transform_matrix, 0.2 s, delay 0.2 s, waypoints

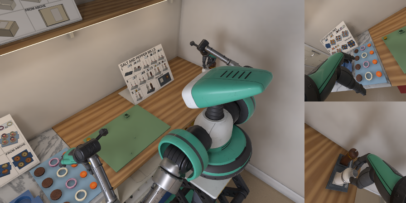R 436 -615 188, -1 0 -100, -8 -100 0, 29, tips 15 25 124, 24 68 125, 6 70 125, -10 42 57, -22 41 52. L 342 480 239, 0 0 -100, -96 -26 0, 96, tips 15 12 123, 21 -106 124, 4 -106 125, -13 -107 122, -28 -104 102. Base. Camera -231 654 1037, 52 -55 -65, -73 -69 0
right matrix: 0.996 -0.085 -0.006 0.436 -0.085 -0.996 0.002 -0.615 -0.006 -0.002 -1.000 0.188; gripper: 0.029; thumb: 0.015 0.025 0.124; index: 0.024 0.068 0.125; middle: 0.006 0.070 0.125; ring: -0.010 0.042 0.057; little: -0.022 0.041 0.052
left matrix: 0.265 -0.964 0.001 0.342 -0.964 -0.265 -0.003 0.480 0.003 0.000 -1.000 0.239; gripper: 0.096; thumb: 0.015 0.012 0.123; index: 0.021 -0.106 0.124; middle: 0.004 -0.106 0.125; ring: -0.013 -0.107 0.122; little: -0.028 -0.104 0.102
base: 0.000 0.000 0.000

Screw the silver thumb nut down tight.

right matrix: 0.996 0.090 -0.006 0.436 0.090 -0.996 0.001 -0.615 -0.006 -0.002 -1.000 0.188; gripper: 0.034; thumb: 0.015 0.023 0.124; index: 0.024 0.070 0.125; middle: 0.007 0.071 0.125; ring: -0.010 0.041 0.063; little: -0.022 0.040 0.058
left matrix: 0.261 -0.965 -0.005 0.342 -0.965 -0.261 -0.006 0.481 0.004 0.006 -1.000 0.240
base: 0.000 -0.001 0.000
